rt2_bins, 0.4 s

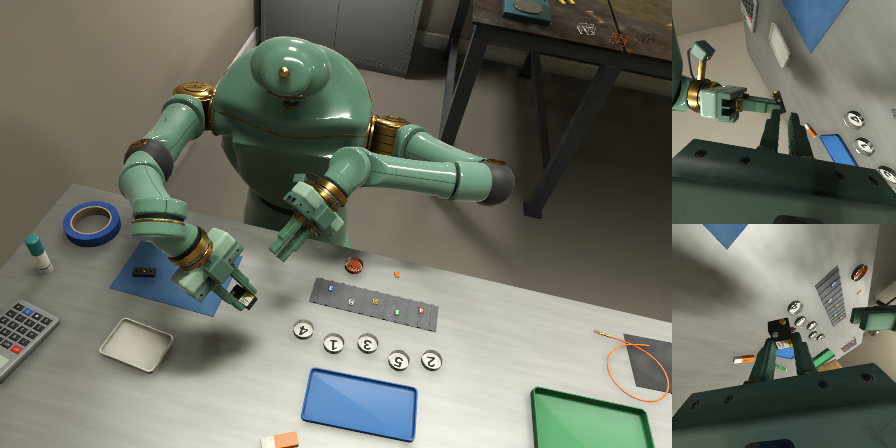R 720 15 133, -3 58 -81, -84 42 33, 24. L 626 60 155, 74 -50 -45, -3 64 -77, 13. Camera 1233 167 908, -68 -2 -73, -14 99 10

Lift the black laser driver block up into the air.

0 129 128 137 130 137 110 222 154 108 119 120 121 132 225
